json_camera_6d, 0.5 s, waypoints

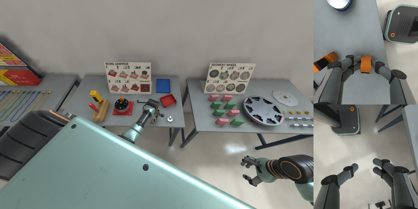R 439 325 513, 0 56 83, 43 -75 51, 34, tips 0 -26 146, 12 25 147, -12 25 147. L -21 126 889, 2 52 85, -36 80 -48, 17, tips 0 18 145, 12 -16 147, -12 -16 146. Base. Camera 830, 0 -56 -83
{"right": {"position": [0.439, 0.325, 0.513], "rotation": [-0.904, -0.355, 0.237, 0.427, -0.750, 0.505], "gripper": 0.034, "thumb": [0.000, -0.026, 0.146], "index": [0.012, 0.025, 0.147], "middle": [-0.012, 0.025, 0.147]}, "left": {"position": [-0.021, 0.126, 0.889], "rotation": [0.932, 0.300, -0.206, -0.363, 0.797, -0.483], "gripper": 0.017, "thumb": [0.000, 0.018, 0.145], "index": [0.012, -0.016, 0.147], "middle": [-0.012, -0.016, 0.146]}, "base": [0.000, 0.000, 0.000]}

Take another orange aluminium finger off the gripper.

{"right": {"position": [0.438, 0.324, 0.513], "rotation": [-0.904, -0.354, 0.238, 0.427, -0.750, 0.505], "gripper": 0.034, "thumb": [0.000, -0.026, 0.146], "index": [0.012, 0.025, 0.146], "middle": [-0.012, 0.025, 0.146]}, "left": {"position": [-0.022, 0.113, 0.869], "rotation": [0.932, 0.300, -0.205, -0.363, 0.797, -0.483], "gripper": 0.038, "thumb": [0.000, 0.030, 0.145], "index": [0.012, -0.028, 0.147], "middle": [-0.012, -0.028, 0.147]}, "base": [0.000, 0.000, 0.000]}
